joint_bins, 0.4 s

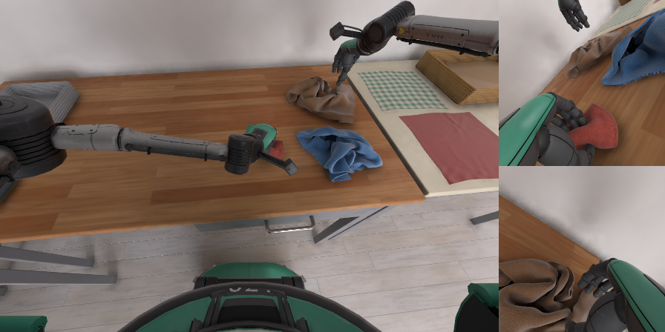R joints 107 39 -114 61 -99 40 -143, 730 -299 919, 8 -1 -100, 99 -8 8, 50, tips 15 15 125, 21 79 125, 4 79 125, -13 80 122, -28 82 110. L joints 84 28 -105 112 15 -62 86, 486 -53 822, 25 -10 -96, -88 38 -27, 31, tips 16 -28 123, 21 -72 125, 4 -75 125, -13 -73 122, -28 -75 109. Torso joints 228. Base. Head 0 49. Camera 138 0 1265, 55 0 -84, 0 -100 0

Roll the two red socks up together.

128 128 128 128 128 128 128 133 128 128 128 128 128 128 128 128 128 128 128 128 128 128 128 124 128 127 128 115 128 133 0 129 122 126 128 134 127 128 133 127 128 134 128 128 134 128 128 128 128 128 128 128
